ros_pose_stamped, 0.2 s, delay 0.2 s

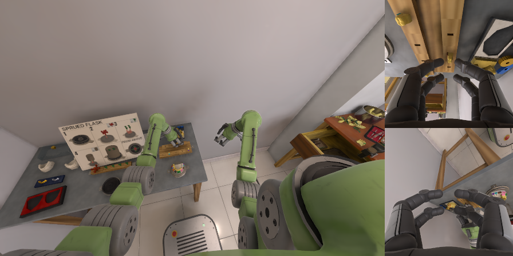R 510 -279 143, 32 32 -89, -76 65 -4, 19, tips 19 -17 130, 18 17 131, -18 17 131, -18 -17 131. L 602 -46 49, -1 -41 -91, 100 -1 0, 19, tips 18 18 146, 18 -17 146, -18 -18 146, -18 18 146. Base. Camera 109 -19 779, 62 -15 -77, -23 -97 0
right_pose: {position: {x: 0.5096, y: -0.2788, z: 0.1426}, orientation: {x: -0.411, y: 0.881, z: 0.080, w: 0.220}}
right_gripper: {position: 0.0188}
right_thumb: {thumb_x: 0.0189, thumb_y: -0.0174, thumb_z: 0.1303}
right_index: {index_x: 0.0184, index_y: 0.0174, index_z: 0.1307}
right_middle: {middle_x: -0.0184, middle_y: 0.0172, middle_z: 0.1306}
right_ring: {ring_x: -0.0184, ring_y: -0.0172, ring_z: 0.1306}
left_pose: {position: {x: 0.6017, y: -0.0457, z: 0.0495}, orientation: {x: 0.695, y: 0.687, z: -0.152, w: 0.148}}
left_gripper: {position: 0.0193}
left_thumb: {thumb_x: 0.0184, thumb_y: 0.0179, thumb_z: 0.1465}
left_index: {index_x: 0.0184, index_y: -0.0174, index_z: 0.1462}
left_middle: {middle_x: -0.0184, middle_y: -0.0175, middle_z: 0.1462}
left_ring: {ring_x: -0.0184, ring_y: 0.0175, ring_z: 0.1462}
base: {forward: 0.0000, left: 0.0000, turn_left: 0.000}

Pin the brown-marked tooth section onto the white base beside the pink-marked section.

right_pose: {position: {x: 0.5098, y: -0.2789, z: 0.1424}, orientation: {x: -0.411, y: 0.881, z: 0.080, w: 0.220}}
right_gripper: {position: 0.0187}
right_thumb: {thumb_x: 0.0189, thumb_y: -0.0179, thumb_z: 0.1303}
right_index: {index_x: 0.0184, index_y: 0.0175, index_z: 0.1308}
right_middle: {middle_x: -0.0184, middle_y: 0.0170, middle_z: 0.1307}
right_ring: {ring_x: -0.0184, ring_y: -0.0169, ring_z: 0.1306}
left_pose: {position: {x: 0.6017, y: -0.0447, z: 0.0442}, orientation: {x: 0.695, y: 0.687, z: -0.151, w: 0.150}}
left_gripper: {position: 0.0195}
left_thumb: {thumb_x: 0.0184, thumb_y: 0.0178, thumb_z: 0.1464}
left_index: {index_x: 0.0184, index_y: -0.0177, index_z: 0.1463}
left_middle: {middle_x: -0.0184, middle_y: -0.0179, middle_z: 0.1463}
left_ring: {ring_x: -0.0184, ring_y: 0.0179, ring_z: 0.1463}
